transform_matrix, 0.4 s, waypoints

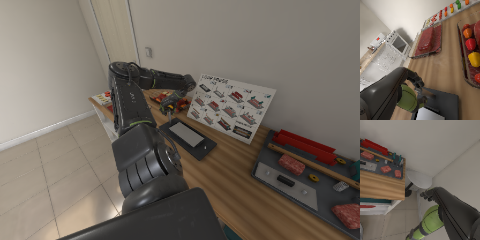R 280 -285 365, 0 0 -100, 100 0 0, 96, tips 15 -12 123, 21 106 124, 4 106 125, -13 107 122, -28 104 102. L 183 673 95, -1 2 -100, 91 -42 -1, 25, tips 15 -27 124, 23 -67 125, 6 -67 125, -10 -40 66, -21 -39 60. Base. Head 71 37. Camera 48 84 500, 26 75 -61, 94 -33 0
right matrix: 0.000 1.000 -0.001 0.280 1.000 0.000 -0.002 -0.285 -0.002 -0.001 -1.000 0.365; gripper: 0.096; thumb: 0.015 -0.012 0.123; index: 0.021 0.106 0.124; middle: 0.004 0.106 0.125; ring: -0.013 0.107 0.122; little: -0.028 0.104 0.102
left matrix: 0.425 0.905 -0.008 0.183 0.905 -0.425 0.016 0.673 0.011 -0.015 -1.000 0.095; gripper: 0.025; thumb: 0.015 -0.027 0.124; index: 0.023 -0.067 0.125; middle: 0.006 -0.067 0.125; ring: -0.010 -0.040 0.066; little: -0.021 -0.039 0.060
base: 0.000 0.000 0.000
head: 1.237 0.649

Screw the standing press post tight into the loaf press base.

right matrix: 0.000 1.000 -0.001 0.279 1.000 0.000 -0.001 -0.286 -0.001 -0.001 -1.000 0.365
left matrix: 0.429 0.903 -0.008 0.183 0.903 -0.429 0.016 0.673 0.011 -0.014 -1.000 0.097; gripper: 0.015; thumb: 0.015 -0.031 0.124; index: 0.023 -0.062 0.125; middle: 0.006 -0.062 0.125; ring: -0.010 -0.040 0.065
